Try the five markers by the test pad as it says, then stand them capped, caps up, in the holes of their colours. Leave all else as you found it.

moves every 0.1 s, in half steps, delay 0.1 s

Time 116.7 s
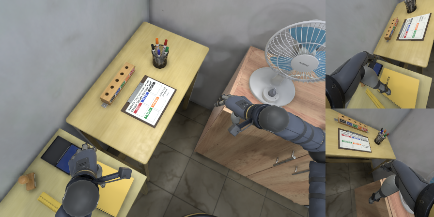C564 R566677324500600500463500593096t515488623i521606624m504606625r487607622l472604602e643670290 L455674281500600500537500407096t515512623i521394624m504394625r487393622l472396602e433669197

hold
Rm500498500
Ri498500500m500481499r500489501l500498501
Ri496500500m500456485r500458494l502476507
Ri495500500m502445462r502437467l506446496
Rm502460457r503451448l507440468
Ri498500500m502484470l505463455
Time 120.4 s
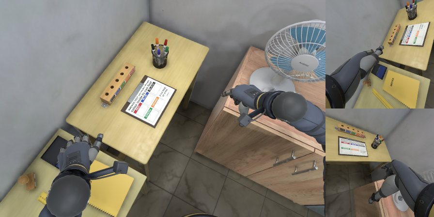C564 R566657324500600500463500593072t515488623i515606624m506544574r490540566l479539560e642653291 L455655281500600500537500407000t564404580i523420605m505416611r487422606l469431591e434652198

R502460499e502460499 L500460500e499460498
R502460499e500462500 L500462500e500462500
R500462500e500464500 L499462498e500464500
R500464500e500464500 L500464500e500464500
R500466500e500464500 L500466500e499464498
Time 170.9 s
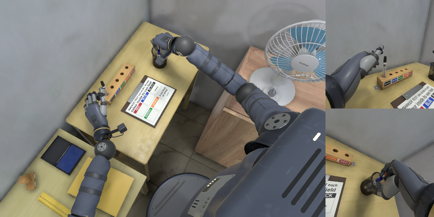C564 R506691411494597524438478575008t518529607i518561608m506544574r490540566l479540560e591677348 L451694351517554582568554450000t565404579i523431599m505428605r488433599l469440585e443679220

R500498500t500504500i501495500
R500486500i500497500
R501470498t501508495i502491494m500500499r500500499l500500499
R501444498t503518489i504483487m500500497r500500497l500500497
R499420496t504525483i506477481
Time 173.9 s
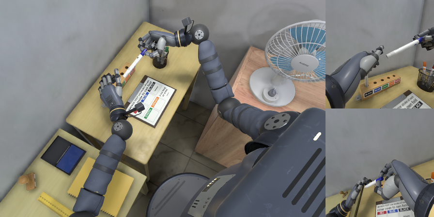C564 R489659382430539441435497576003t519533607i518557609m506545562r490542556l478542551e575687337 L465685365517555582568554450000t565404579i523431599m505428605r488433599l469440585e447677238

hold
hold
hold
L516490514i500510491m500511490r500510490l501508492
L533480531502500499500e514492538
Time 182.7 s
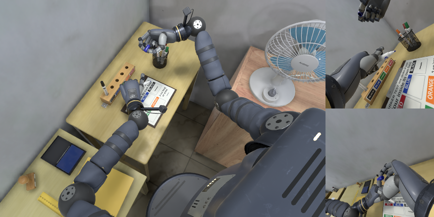C564 R491657382443525422420506560002t518534606i519557609m507545563r490543556l478542551e571682343 L476702370479581555512558420000t563405583i522458564m505453563r488456555l471455553e447662255

L499538490482508534500e505484519
L501538489482508532500e509488516
L499532490484506527500e509488516
L500524492489504520500
L501514496493504514500
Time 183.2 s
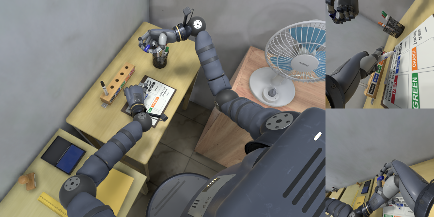C564 R491657382443525422420506560002t518534606i520557609m507545563r490543556l478542551e571682343 L475711367459580545492546411000t563405583i522458564m505453563r488456555l471455553e448658260

L501506498496502507500
L499502498
hold
hold
L500504500
L499508498
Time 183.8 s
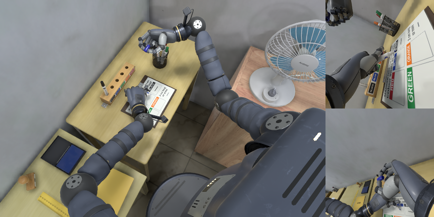C564 R491657382443525422420506560002t518534606i520557609m507545563r490543556l478542551e571682343 L475713366456579543489543410000t563405583i522458564m505453563r488456555l471455553e449657261

L499514496
L499518496
Rt501509497 L498516492
L495510489501500498500
L491504484
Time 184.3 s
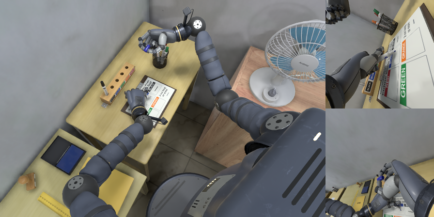C564 R491657382443525422420506560002t518534606i520557609m507545563r490543556l478542551e571682343 L475716365456579543489543410000t563405582i522458564m505453563r488456555l471455553e450659260

L488502478
L488502476
L488502478
L489498480e484492488
L489492482
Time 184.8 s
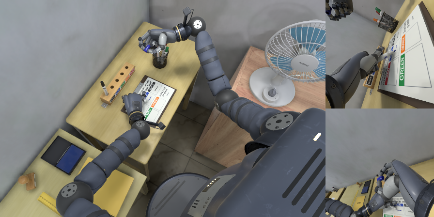C564 R491657382443525422420506560002t517533607i520557609m507545563r490543556l478542551e571682343 L472716360457579544490544411000t562405582i522458564m505453563r488456555l471455553e446660255

L493480488
L495466495501500498500
L499456502506496490500
L502454508510494483500
L504458514514492476500e497502495
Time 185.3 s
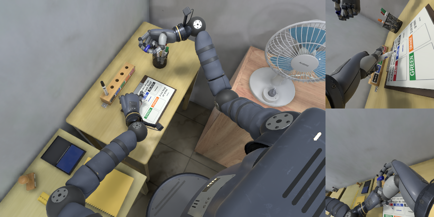C564 R491657382443525422420506560002t517533607i520557609m507545563r490543556l478542551e571682343 L471710358459580545492546411000t563405582i522458564m505453563r488456555l471455553e442657253

L507462517518490468500e500508494
L505464519520490468500
L505462519518490468500
L505462519518490468500
Rt502509497i502486489 L507464519518490468500
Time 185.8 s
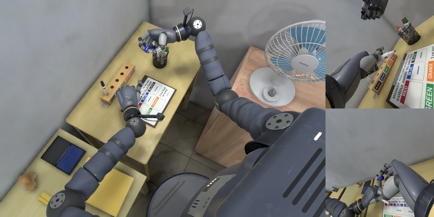C564 R491657382443525422420506560002t517533607i520557609m507545563r490543556l478542551e571682343 L473699363477581555513558420000t563405582i522458564m505453563r488456555l471455553e442659251

L505464519518488468500e512518499
L505464519518488468500e513518501
L507464519520490468500e515520502
L507466519520490468500
L507464519519490470500
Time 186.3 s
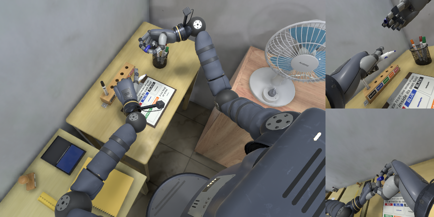C564 R491658382443525422420506560003t519533607i518557608m507545563r490543556l478542551e571682343 L475690368495574567539563433000t563405582i522458564m505453563r488456555l471455553e445665250

L509466518519490470500
L507466519518490468500
L507468519519490470500
L509470518516492475500e524510514
Ri503487491 L511476518511494480500
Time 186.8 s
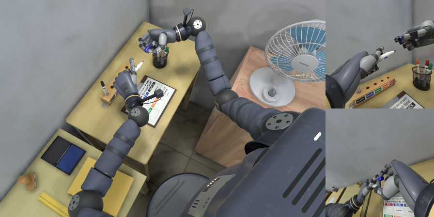C564 R491657382443525422420506560003t519533607i518557608m507545563r490543556l478542551e571682343 L477680374508561579563558449000t563405582i522458564m505453563r488456555l471455553e452671252

L510482514506496490500
L506492509503498495500
L503494505
L501500502500500500500
hold
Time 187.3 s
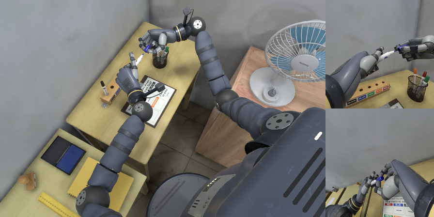C564 R491657382443525422420506560003t519533607i518557608m507545563r490543556l478542551e571682343 L479676378511556582570555454000t563405582i522458564m505453563r488456555l471455553e456672255

L499500498
hold
L502496501499500502500
L508492506497500503500
L510490508497500503500
L508492508497500503500
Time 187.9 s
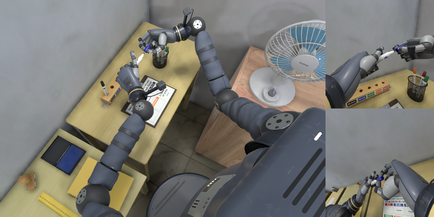C564 R491657382443525422420506560003t519533607i518557608m507545563r490543556l478542551e571682343 L480675378510557582569555453000t563405582i522458564m505453563r488456555l471455553e456671256

L508494508
L506494509
L506494509
L508494508
Rt500510496 L508494508
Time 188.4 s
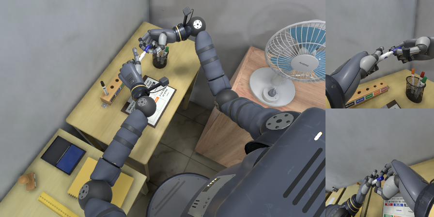C564 R491657382443525422420506560003t519533607i518557608m507545563r490543556l478542551e571682343 L482673381509558581568555452000t563405582i522458564m505453563r488456555l471455553e457669259

L506494509
L505496505
hold
hold
hold
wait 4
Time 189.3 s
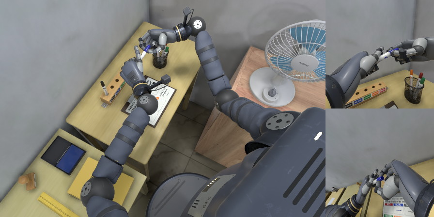C564 R491657382443525422420506560003t518533607i518557608m507545563r490543556l478542551e571682343 L484673382509558581569555452000t563405582i522458564m505453563r488456555l471455553e459669260

Rt500505498i502493496
Rt500501500i500499500
Rt500498500i500501500
R502500501t500497500i499503499
R506496507t500495501i499504499
R511492511502502499500t500493501i499509500m500499503r500499502l500499501
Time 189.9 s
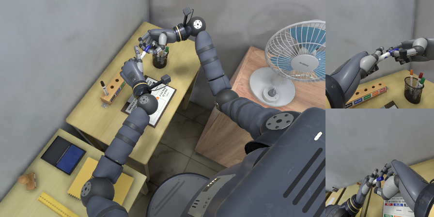C564 R491657382443525422420506560006t518531607i518558608m507545563r490543556l478542551e571682343 L484673382509558581569555452000t562405582i522458564m505453563r488456555l471455553e459669260

R514484505510510497500t499496499i499507500m500499506r500498504l501498504
R512478493517516495500t499500498m500500506r500499503l500499503 L502500499
R505480486515514496500m500500506r500499506l501498505 L505498503e496490507
R498488484512510497500m500500505l500500503 L506496507e493482512
R492500486t500501500m500500504r500499505l500500503 L507494511e496478516
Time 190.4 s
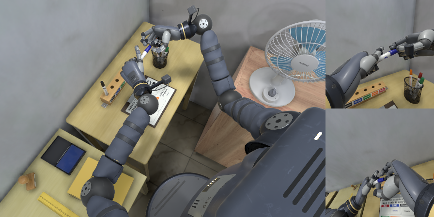C564 R494654383437533430426502567014t518526606i517567608m507544570r490541561l478540555e575683342 L484672382509558581568555452000t563405582i522458564m505453563r488456555l471455553e459668261

R490508484r500500502l500500502 L510492514e502480516
R486512479m499500503r500500502 L515490517e506478521
R483514476m499500504 L519488518e507474525
R483516476498496499500m499500504l501500501 L519488516e507474525
R485520475m500500505 Le506472523
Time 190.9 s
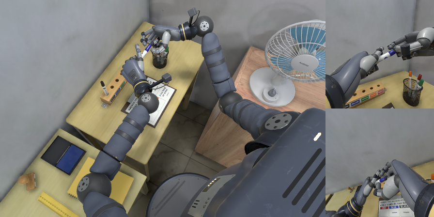C564 R493653382434536434429500570014t518527606i517567608m506545569r490540566l478540559e576684341 L485672384510556582569556454000t562405583i522459564m505454562r488456555l471455553e457664263

R486520477m500500506l500499501 L516488512
R489516480m500500507 L515488509e503474520
R494510487m500500508 L508492500e497478513
R499504496 L500496494e493486504
R499508504491496505500m500499507 L498498492
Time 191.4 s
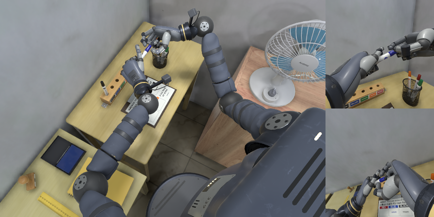C564 R494654382435536433428500570013t518527606i517567608m506545571r490540566l478539560e576684341 L485672384511556582569556453000t562406583i522459564m505454562r488456555l471455553e455661263

R497512511484496510500m500499507l501500500 L496500493
R491516506485498512500 L497500495
R486514495490498509500m500499500
R490510492495500505500m500501496
R497504495m500501495
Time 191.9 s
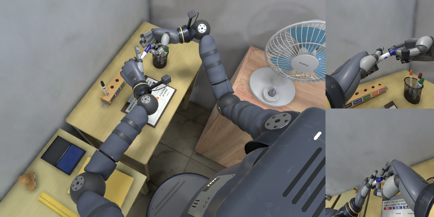C564 R492656383435525428426502568013t518527606i517567608m506543580r490540566l479539560e574685339 L484672382509558581568555452000t562405583i522459564m505454562r488456555l471455553e454661263

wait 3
L500500500
hold
hold
R499500498498500501500t500505500i501495500
R501500496
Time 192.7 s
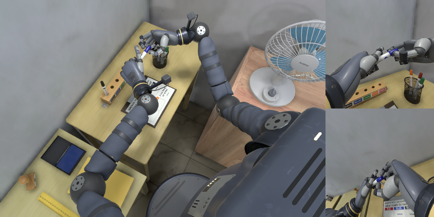C564 R492657382434524429427502568013t518527606i517567608m506544575r490540566l479539560e573686339 L484672382509558581568555452000t562405583i522459564m505454562r488456555l471455553e454661263

Ri501495500
Rt500502500i500495500
Ri500495500
Rt500502500i501495500
Ri500500499
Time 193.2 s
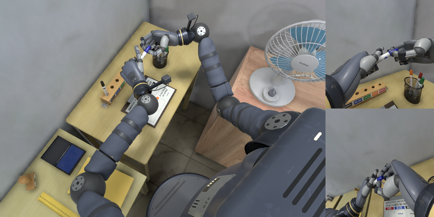C564 R492657382434523428427502568003t518533607i518558609m506544575r490540566l479539560e573686338 L484672382509558581568555452000t562405583i522459564m505454562r488456555l471455553e454661263

Rt501511494i502489493m500500498r500500498l500500499
Rt503522486i505479484m500500497r500500497l500500497
Rt504529477i507472476m500500497r500500497
R500498500m500500497r500500497l501500497
R501498502t505530476i508471475m500500497r500500497 L499500498
R502498501m500500497r500500497l501501498 L499502496
R503498503m500500497r500500497l500501498 L497502497
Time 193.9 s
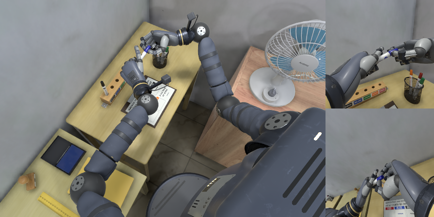C564 R492657382434523428427502568001t518535607i518559608m506544570r490540562l479539556e573686338 L484672382509558581569555452000t562405583i522459564m505454562r488456555l471455553e454661263

L497502497
Ri508470474m500500497r500501497l500500498
hold
Rm500500497l500501498
Rr499501498 Lt502499497i500493506m500498507r500499509l500500507
Lt503499497i501476529m500479536r500483536l499491527
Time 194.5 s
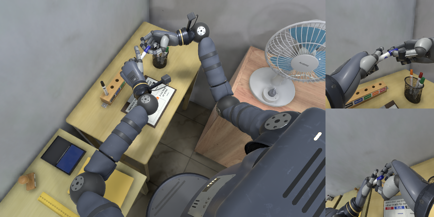C564 R492657382435523428426502568001t518536607i518559609m506544564r490541557l479540552e574686338 L484673382509559580568555452000t562405582i522458564m505454563r488456555l471455553e454661263

R501498502i508470473m500501499r499501499l500501499 L499500498t503500497i501460536m500459545r498454548l499486531
Lt502500498i501468526m500471531r499471533
R499500496 L502498501i500489508m500488508r499490508
Lt500500501i500505499m500505498r501509497
R500500500 L500500500t499500501i500508498m500506498l500499500
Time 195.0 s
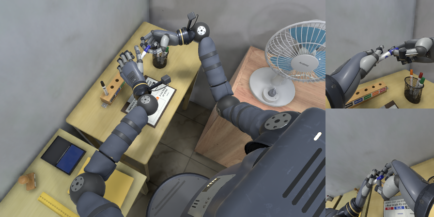C564 R492657382434523428427502568001t519536607i518559608m506545563r490542556l478542551e574686338 L484673382509558581568555452000t566404578i523425601m505424606r487429601l470441585e454661262

R506496507 L494504493r500503499
R512492513 L488508487
R518488522 L482510478
R522486527 L478512471e476506473
R520488528 L475514467e473504470
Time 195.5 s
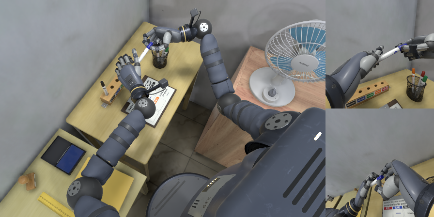C564 R495655385434523428427502568001t519536607i518559608m506545563r490542556l478542551e574684340 L481674378509558581568555452000t565404579i523431599m505428605r487433600l470441585e452662260

R514490523506500498500 L473516468e475506467
R503498512514498498500 L471518470501502498500e476510465
R490508501524496496500 L470520473e478510463
R475516490531494494500 L468522473501504498500e478510463
R466520482535492493500 L466522474501504498500e480508462
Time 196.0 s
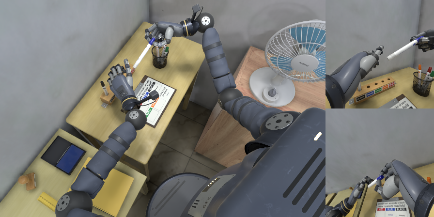C564 R496655389436534431425495566001t519536607i518559608m506545563r490542556l478542551e575681344 L474679370511557581568555452000t564404579i523431599m505428605r487433600l470441585e445664251

R463522479535492493500 L466522474501504498500e481508461
R465522478537492492500 L469522475503504497500e484508463
R466524480537494492500 L467522476
R466524480537494492500 L469522475501504498500
R463524479537492492500 L472518479503504497500
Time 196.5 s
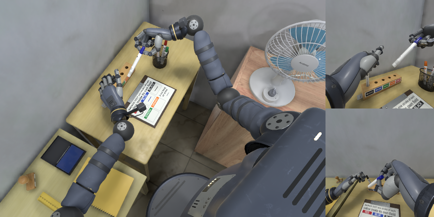C564 R486663384444560443420480556001t519536607i518559608m506545563r490542556l478542551e573681344 L465685364515556582568554451000t564404579i523431599m505428605r487433600l470441585e440667241

R465522476538492494500 L477516483
R465522478536492495500e485506491 L487512489
R465524478535492493500 L495504495
R465524478537494492500 L498500499
R465524478537494492500
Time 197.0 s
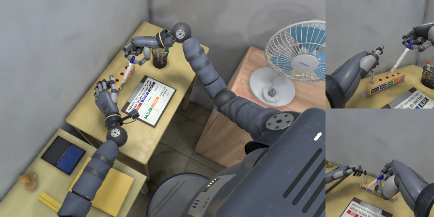C564 R477670379453580463414469541001t519536607i518559608m506545563r490542556l478542551e570682343 L461688360516554582568554451000t564404579i523431599m505428605r487433600l470441585e439669235

R465524478538492494500
R465524478536492495500
R463526479533494493500
R460524484530494494500
R459520492522496496500
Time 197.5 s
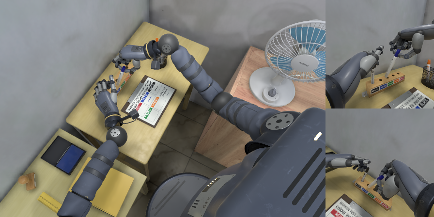C564 R468677375460591489410463524001t519536607i518559608m506545563r490542556l478542551e567683341 L461688360516554582568554451000t564404579i523431599m505428605r487433600l470441585e439669235

R458520499512498497500t503528475r500501500
R466514503
R476508504
hold
R498500499
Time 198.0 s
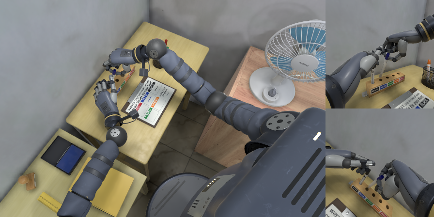C564 R459681375462592495409463519001t519536607i518559608m506545563r490543556l478542551e561682340 L460688360516554582568554451000t564404579i523431599m505428605r487433600l470441585e439669235

hold
hold
hold
R501508502498498499500
R501516504495498497500
R503518503
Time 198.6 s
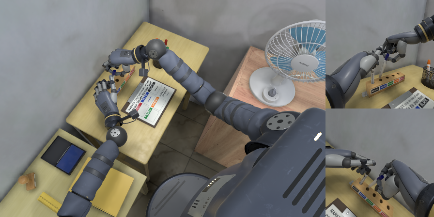C564 R459682375462592494409464519001t519536607i518559608m506545563r490543556l478542551e561682340 L461688360516554582568554451000t564404579i523431599m505428605r487433600l470441585e439669235

R504514501498500499500
R508508498
R510502497499498498500
R502500499498498494500
R492498502498500486500
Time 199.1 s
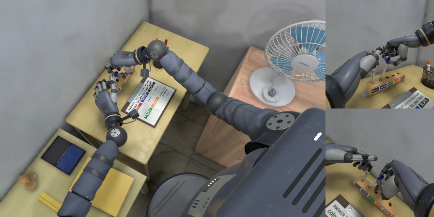C564 R461685375464593492408466519001t519536607i518559608m506545563r490543556l478542551e562682340 L461688360516554582568554451000t564404579i523431599m505428605r487433600l470441585e439669235

R478496504496500476500
R470496506494500469500
R467496507493500467500
R469496506494500470500
R478500504497500482500
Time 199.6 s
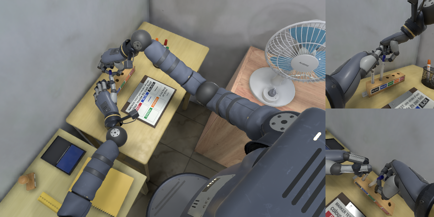C564 R455684376487598487402490520001t519536607i518559608m506545563r490543556l478542551e551672345 L460688360516554582568554451000t564404579i523431599m505428605r487433600l470441585e439669235

R488508501500500492500
R496520501
R498526501
R498530501
R498526499
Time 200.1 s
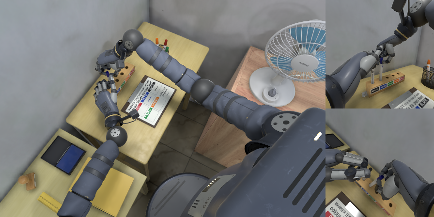C564 R452689377494599486402496520001t519536607i518560608m506545563r490543556l478542551e545668345 L461688360516554582568554451000t564404579i523431599m505428605r487433600l470441585e439669235

R499516498
hold
hold
R500498500500502500500t501523484i506474482
Rt500509495i502490495
R500494500t500499500i500501500
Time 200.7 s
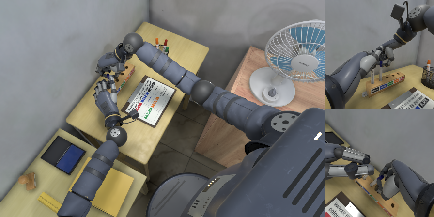C564 R452692377493599486402496521001t519536607i518560608m506545563r490543556l478542551e546669344 L461688360516554582568554451000t564404579i523431599m505428605r487433600l470441585e439669235

R502488501t501498499i500503499
R512474507501502502500t501497500i500504500
R526464514502506501500t500496500i499504500
R551466528505514503500t499489501i499510500m500499505r500499502l500498504
R573474541507520504500t498490500i499508500m500498507r500498506l500499503
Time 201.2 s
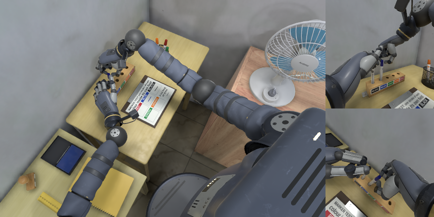C564 R455687378492599487403495523007t519532607i518563608m506545563r490543556l478542551e548669346 L460688360516554582568554451000t564404579i523431599m505428605r487433600l470441585e439669235

R588484549510524506500t498494499i499505499m500499507r500499504l501498506
R595490553510528506500m500500506l501499504
R597492553510528506500r500500502l500500503
R597492553512526505500l500500502
R595494553512526505500m500500501r500500502e573518495
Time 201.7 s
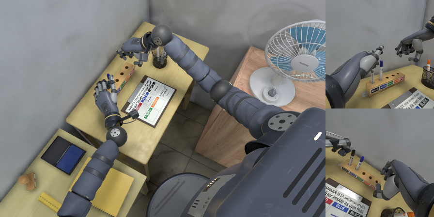C564 R477682391485599498411488544019t517523606i517571607m506543573r490541561l478539557e567675348 L461688360516554582568554451000t564404579i523431599m505428605r487433600l470441585e439669235

R595494555510528506500r500500502e568516492
R595494553510528506500r500500502l501500501e568512490
R595494553511526503500r500500502e567508488
R588504549509524504500
R578512543507520504500r500499501
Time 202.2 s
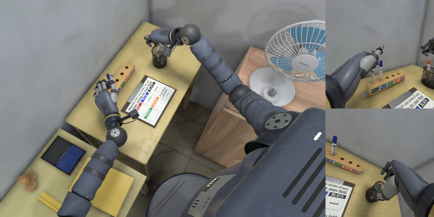C564 R503680406482597513425478562019t517523606i517571607m506543574r490541565l479539559e587679346 L460688360516554582568554451000t564404579i523431599m505428605r487433600l470441585e439668235

R554516531504512501500r500499501
R532516518
R513510509
R504504501
hold
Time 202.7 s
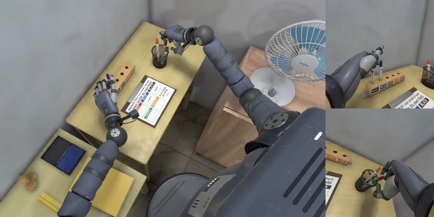C564 R516684414482597518432474569019t517523606i517571607m506543574r490540566l479539559e596680343 L461688360516554582568554451000t564404579i523431599m505428605r487433600l470441585e439668235

hold
hold
hold
R498500501
R496500499
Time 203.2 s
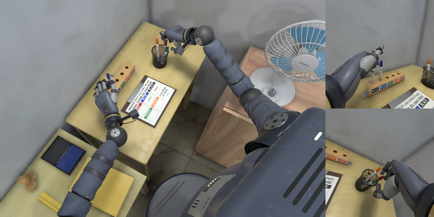C564 R516684414482597518432474569019t517523606i517571607m506543574r490540566l479539559e596680343 L461688360516554582568554451000t564404579i523431599m505428605r487433600l470441585e439668235

hold
hold
hold
hold
hold
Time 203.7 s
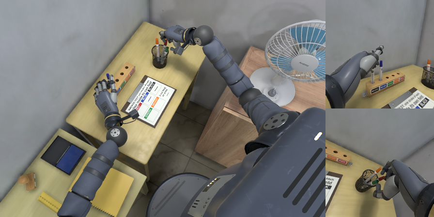C564 R515684414482597518432474569019t517523606i517571607m506543574r490540566l479539559e595680344 L461688360516554582568554451000t564404579i523431599m505428605r487433600l470441585e439668235

hold
hold
hold
hold
R502504501501500502500t501505500i501495500
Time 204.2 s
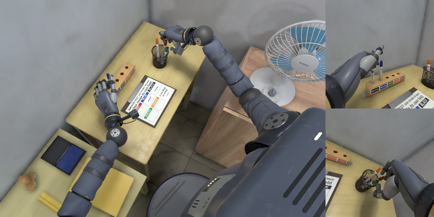C564 R515684414482597518432474569019t517523606i517571607m506543574r490540566l479539559e595680344 L461688360516554582568554451000t564404579i523431599m505428605r487433600l470441585e439668235

R502508501501502504500
R501514504502502506500i500495500
R499520504502500506500i500495500
R499528504501500504500t500501500
R497528505501500504500t500502500i501495500
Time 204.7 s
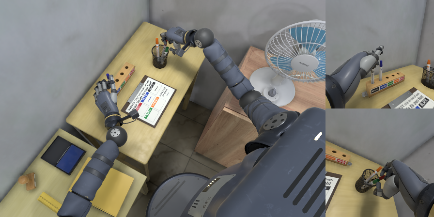C564 R516687415478596519433471569011t518528606i518565608m506543574r490540566l479539559e596682341 L461688360516554582568554451000t564404579i523431599m505428605r487433600l470441585e439668235

R497520503t500503500i501495500
R496512501t500504500i501495500
R498506501t500504500i500495500
R500500500t500503500i500495500
R502486499t500503498i500496498
